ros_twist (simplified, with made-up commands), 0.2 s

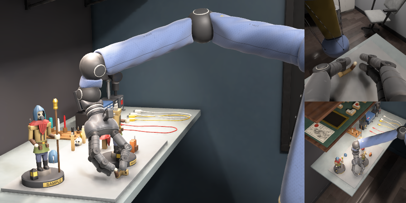R 691 105 58, -61 30 -74, 41 91 2, 23, tips 0 -24 177, 15 22 178, -15 22 178. Base. Camera -194 1239 548, 54 -82 -20, -84 -55 -2

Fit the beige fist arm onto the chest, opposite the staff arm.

twist: {linear: {x: 0.000, y: 0.000, z: 0.000}, angular: {x: 0.00, y: 0.00, z: 0.00}}
gripper: {position: 0.016}
thumb: {thumb_x: 0.000, thumb_y: 0.033, thumb_z: 0.004}
index: {index_x: 0.000, index_y: 0.000, index_z: 0.000}
middle: {middle_x: 0.000, middle_y: -0.050, middle_z: -0.015}
cmd_vel: {linear: {x: 0.000, y: 0.000}, angular: {z: 0.00}}
